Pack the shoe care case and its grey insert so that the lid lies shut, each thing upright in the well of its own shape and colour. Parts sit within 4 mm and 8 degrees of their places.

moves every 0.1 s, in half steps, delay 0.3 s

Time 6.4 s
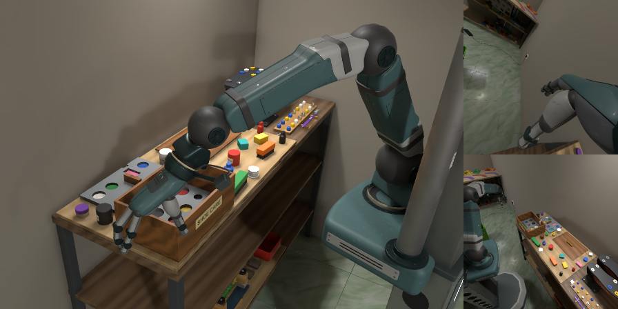C530 R469639408500600500410500457096t515488623i521606624m504606625e570559460

hold
R500496500
R500488500e500490500
R500478500e500476500
R502468501e500464500
R502458501e500458500
R500448500e502454501
R500444500e502454501
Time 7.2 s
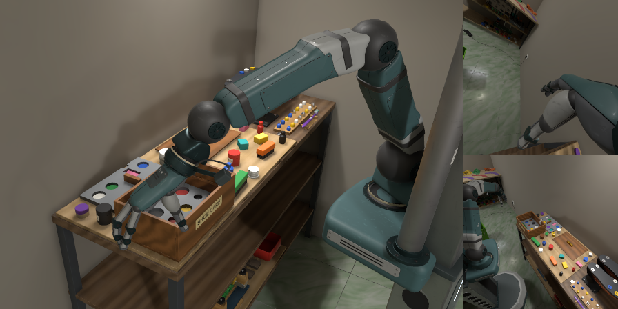C530 R469635408500600500410500457096t515488623i521606624m504606625e570557460

R500450500e502456501
R500454500e500458500
R500460500e500458500
R500458500e500458500
R500458500e500458500
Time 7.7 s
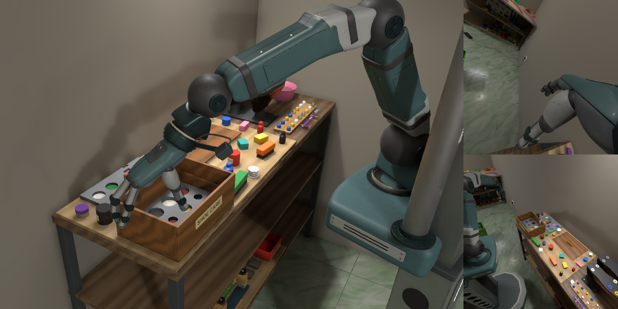C530 R469622408500600500410500457096t515488623i521606624m504606625e570546460

R500458500e500458500
R502458501e500458500
R502458501e500458500
R500456500e500458500
R500460500e498458499
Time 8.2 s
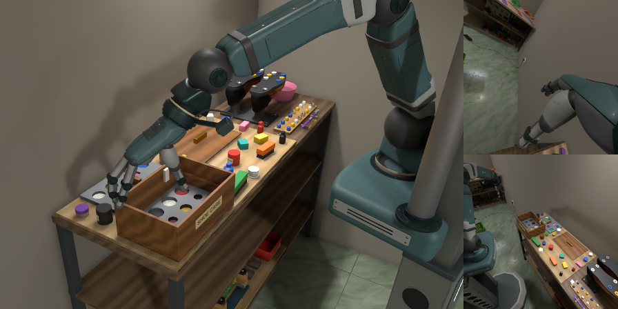C530 R469612408500600500410500457096t515488623i521606624m504606625e570535460

R500458500e500458500
R500458500e500458500
R500456500e500458500
R502458501e500458500
R502460501e500458500
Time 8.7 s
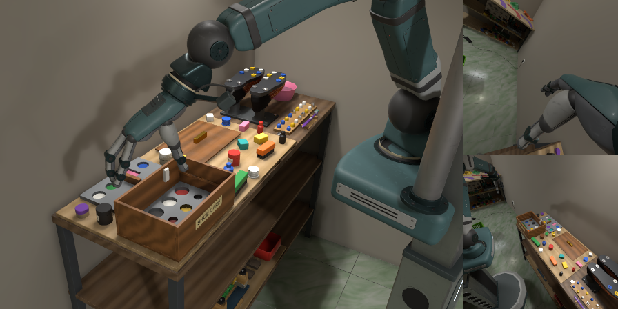C530 R469600408500600500410500457096t515488623i521606624m504606625e570524460

R500460500e500458500
R500462500e498458499
R500470500e497460498
R500482500e498474499
hold
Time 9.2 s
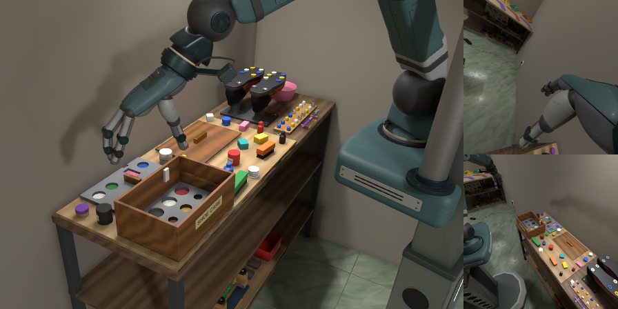C530 R469590408500600500410500457096t515488623i521606624m504606625e570513460

hold
hold
hold
hold
Rm500497500
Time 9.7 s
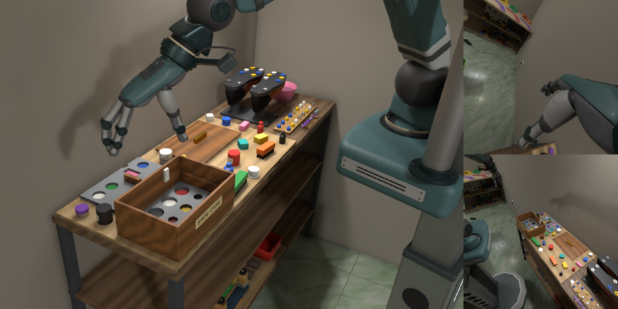C530 R469587408500600500410500457096t515488623i521606624m504606625e570507460

Ri498500500m500480498
Ri496500500m500453483
Ri495500500m502444459
Rm502459454
Ri498500500m502483466
hold
Rm500499495
